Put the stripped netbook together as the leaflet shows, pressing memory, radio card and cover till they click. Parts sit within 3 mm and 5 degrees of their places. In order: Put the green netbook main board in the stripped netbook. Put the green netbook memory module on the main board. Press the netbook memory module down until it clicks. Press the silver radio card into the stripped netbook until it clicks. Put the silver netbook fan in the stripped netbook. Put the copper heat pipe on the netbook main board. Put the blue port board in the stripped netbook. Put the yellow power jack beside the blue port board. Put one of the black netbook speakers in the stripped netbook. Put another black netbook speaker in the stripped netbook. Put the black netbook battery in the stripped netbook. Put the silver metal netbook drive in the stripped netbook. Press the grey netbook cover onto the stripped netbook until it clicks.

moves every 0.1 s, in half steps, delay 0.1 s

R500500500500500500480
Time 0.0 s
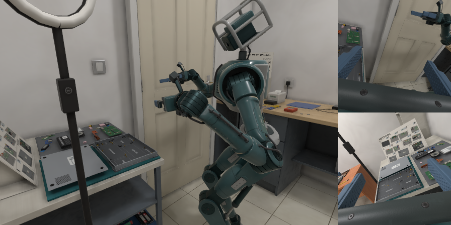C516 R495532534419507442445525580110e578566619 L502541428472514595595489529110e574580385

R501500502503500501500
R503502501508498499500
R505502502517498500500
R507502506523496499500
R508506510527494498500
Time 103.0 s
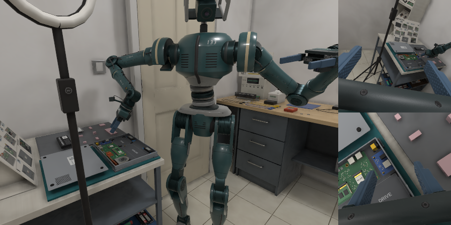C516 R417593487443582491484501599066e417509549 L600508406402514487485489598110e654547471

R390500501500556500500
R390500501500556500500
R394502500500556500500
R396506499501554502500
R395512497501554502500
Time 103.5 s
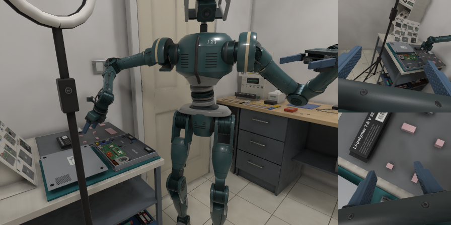C516 R388593486447582521537500593066e417515541 L600508406402514487485489598110e654547471

R395516497501554502500
R403520500499550503500e503544423
R416524500499544503500e507536417
R435522498501534502500
R461518499501520502500
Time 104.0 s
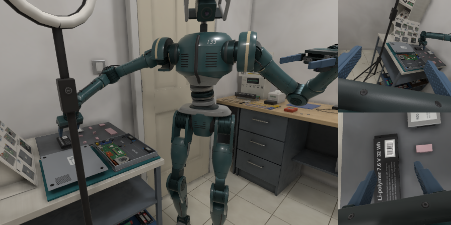C516 R362598485463582543575500566066e419527521 L600508406402514487485489598110e654547471

R478512500501508502500
R492506501501502502500
R497500499
hold
hold
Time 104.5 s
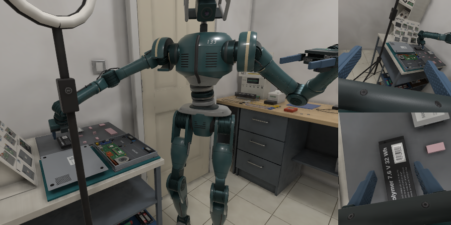C516 R358601485465582546580500561066e419528516 L600508406402514487485489598110e654547471

R500506500
R503510501
R502516499
R502518499497498499500
R502518499
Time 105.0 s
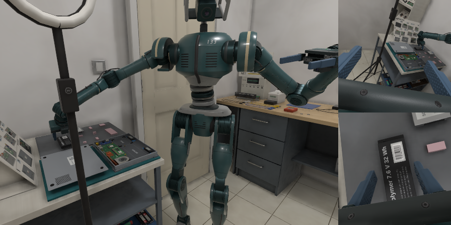C516 R359603485465582545579500561066e420529516 L600508406402514487485489598110e654547471

R500514500500500500500
R500512500
hold
R500502500
R500500500500500500477
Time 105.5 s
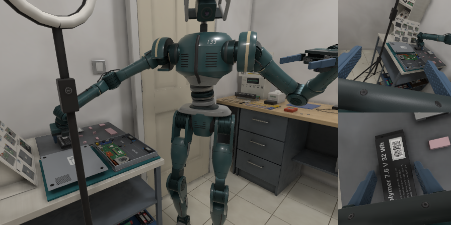C516 R359606485465582545579500561066e421530515 L600508406402514487485489598110e654547471

hold
hold
hold
hold
hold
R500494500
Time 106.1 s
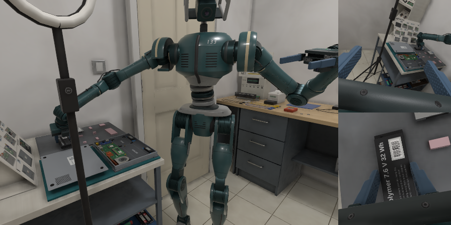C516 R359606485465582545579500561053e421530515 L600508406402514487485489598110e654547471

R500486500
R500474500
R500464500
R500460500
R502462499
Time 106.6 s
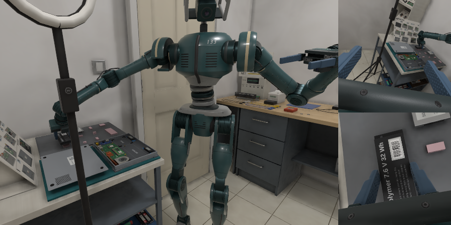C516 R359599485465582545579500561053e419527518 L600508406402514487485489598110e654547471

R500470500
R500480500
R500490500
hold
hold
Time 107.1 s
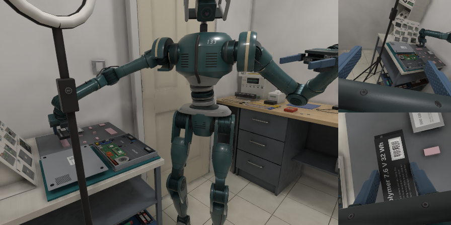C516 R359594485465582545579500561053e418525520 L600508406402514487485489598110e654547471

hold
Re495488498
Re491478495
Re491474495
Re491474495
Re493476494
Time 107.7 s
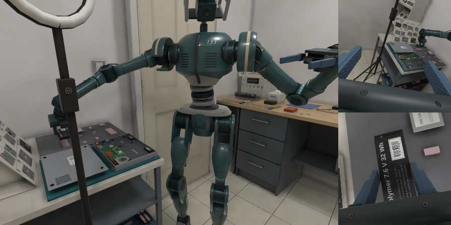C516 R359594485465582545579500561053e416520519 L600508406402514487485489598110e654547471

Re494478491
Re494478491
Re494478491
Re496478491
R500500500e497476488
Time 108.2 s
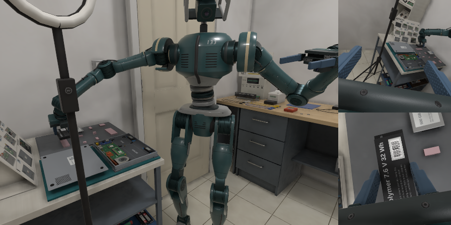C516 R359594485465582545579500561053e415514516 L600508406402514487485489598110e654547471

Re497478488
Re497480488
R502498499
hold
hold
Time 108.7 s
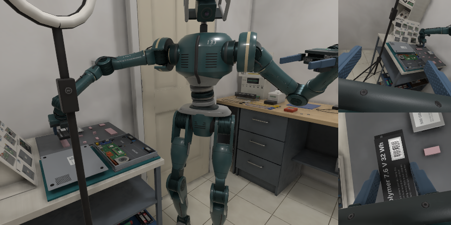C516 R359594485465582545579500561053e414510514 L600508406402514487485489598110e654547471

R503498501
R516496496
R532494489
R556492479e497484510
R579488472499502498500e497480508
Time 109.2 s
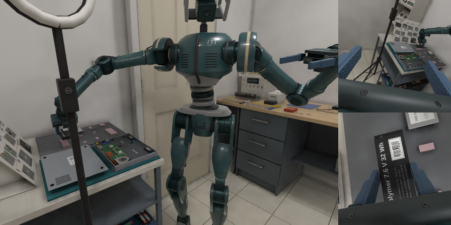C516 R366593483465582545579500562053e414509516 L600508406402514487485489598110e654547471

R593488469
R599488468
R600490466
R602496465
R602500465e504504468
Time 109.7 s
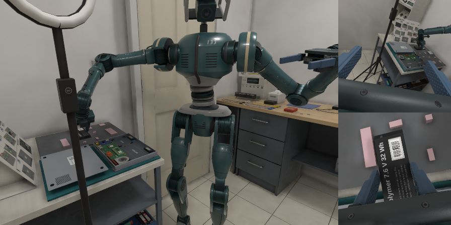C516 R392591475465582545579500561053e414507515 L600508406402514487485489598110e654547471

R602500465500502500500e506504461
R602500465e508508460
R601502468e511512452
R600502466
R600502464
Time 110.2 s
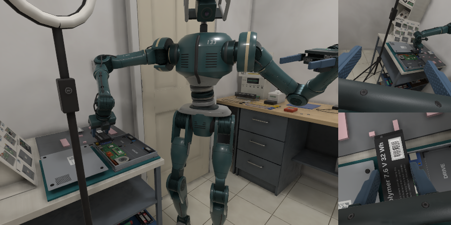C516 R420591466465582545580500561053e416509504 L600508406402514487485489598110e654547471

R600506466
R599512468
R599516466500502500500e534522434
R597518467
R584522473
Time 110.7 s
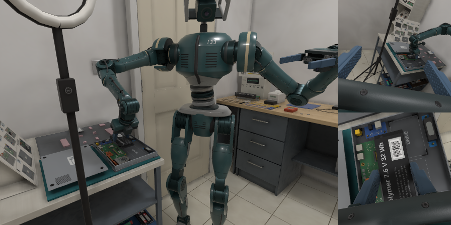C516 R447594458465582546580500560053e425516487 L600508406402514487485489598110e654547471

R565524478
R540520486
R519514492
R506506498
R502500499
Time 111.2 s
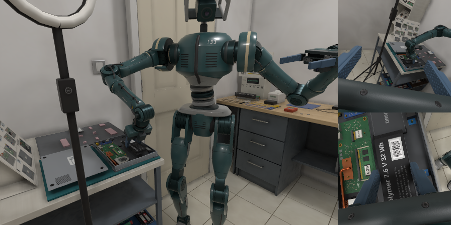C516 R457599455466582546580500560053e431521480 L600508406402514487485489598110e654547471

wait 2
R500502500
R502504499
R502510499502498499500
R502514499
R503516501
